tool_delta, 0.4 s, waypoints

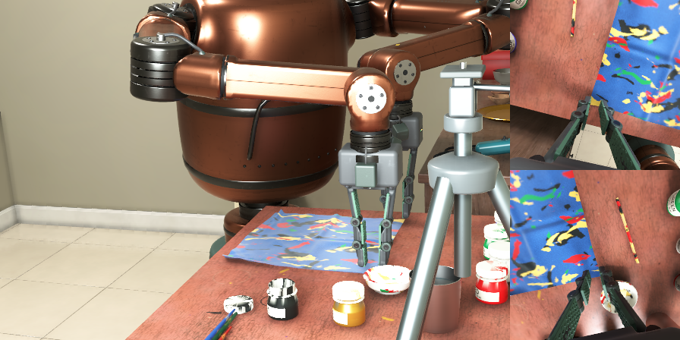R 164 479 1215, 0 100 1, 95 1 -32, 21. L 246 479 1456, 0 100 0, -95 0 32, 21. Camera 511, -2 26 97, 100 7 0

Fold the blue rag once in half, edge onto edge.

R496506514500500500493 L502494513500500499493
